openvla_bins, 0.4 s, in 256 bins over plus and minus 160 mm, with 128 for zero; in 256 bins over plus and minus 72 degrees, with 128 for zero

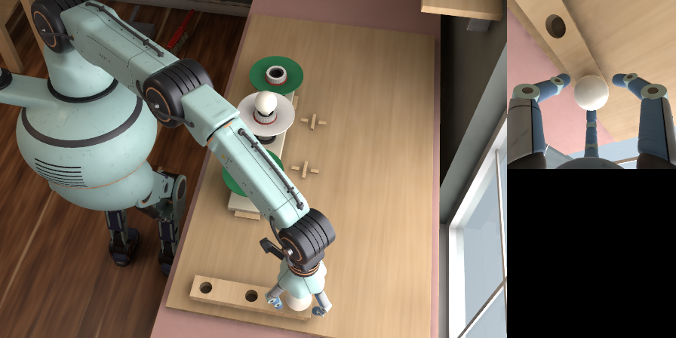R 94 262 1186, 1 59 81, 94 -28 19, 72, tips 0 -44 147, 38 22 146, -38 22 146. Base. Camera 1187, -1 -59 -81

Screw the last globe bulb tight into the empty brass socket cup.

128 128 128 128 128 128 87 128 138 128 120 123 128 136 123 128 128 128 128
